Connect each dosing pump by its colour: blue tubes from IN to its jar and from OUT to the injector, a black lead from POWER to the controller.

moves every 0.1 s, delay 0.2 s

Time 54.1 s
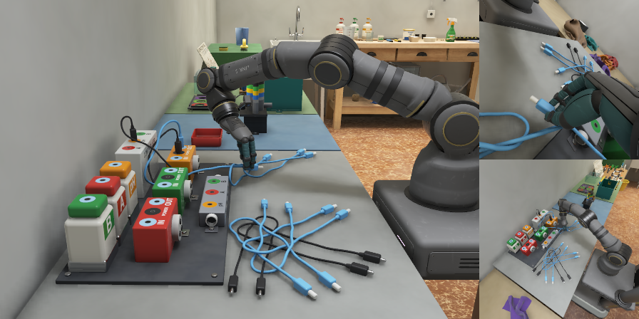C519 R507583500509599493539490409007t513526605i518548606m503544606e552519482

R493478468477505538500
R490479462479508538500
R489481457481510538500
R486483450483514538500
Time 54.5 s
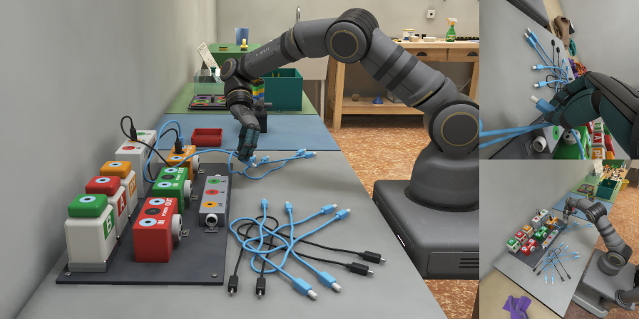C519 R504575491470590468541482411007t513526605i518548606m503544606e561507482

R484486444485517538500
R482489439489521537500
R482493437494524534500
R483498440500527529500
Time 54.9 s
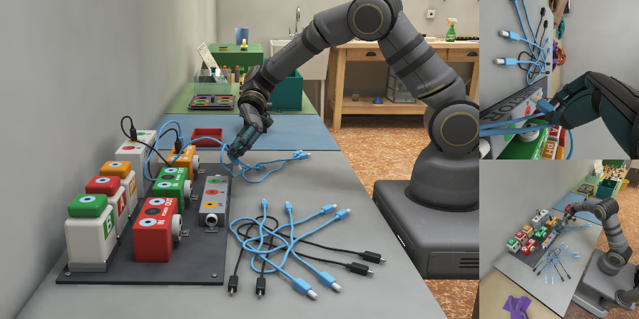C519 R498569475433563461536481408007t513526605i518548606m503544606e571497478

R485504446506528522500
R490513458510525514500
R494520470512521507500
R497520482510514502500
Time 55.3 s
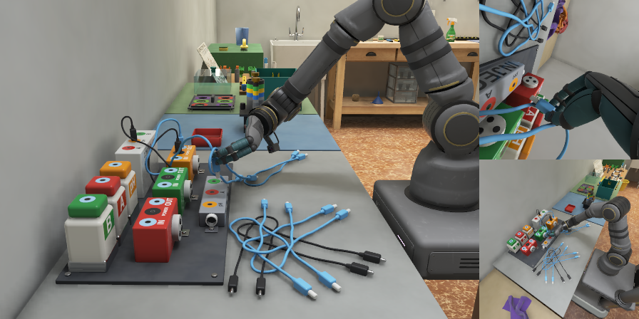C519 R491567457409537483514489402007t513526605i518548606m503544606e578492471

R499514491507508500500
hold
hold
hold
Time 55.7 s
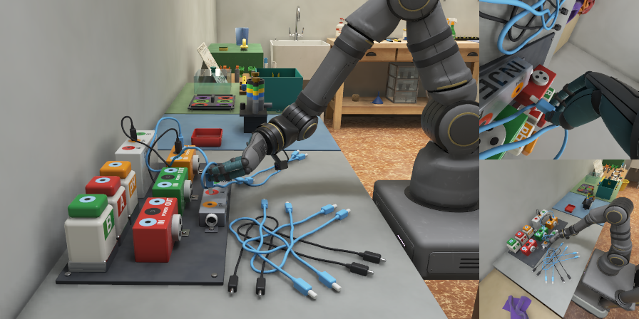C519 R490573452406534501499499400007t513526605i518548606m503544606e579491469

R499500500
hold
R499504500502500503500
R500510499504500507500
R500513499505500508500
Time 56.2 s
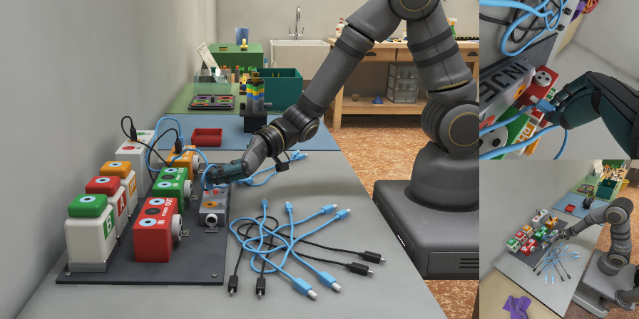C519 R490573452406534502498500400007t513526605i518548606m503544606e579491468

R500513500
R500511500
R500511500
R500510500
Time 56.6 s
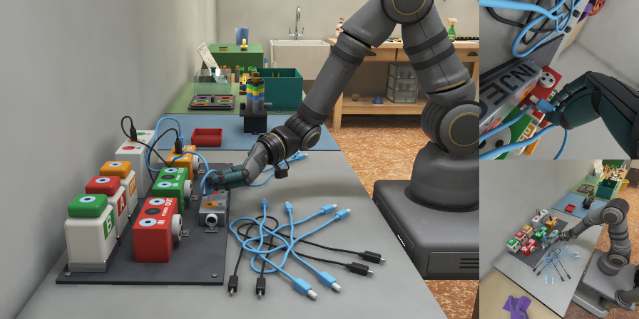C519 R490577451404528503498504400007t513526605i518548606m503544606e575493468

R500507501
hold
hold
hold
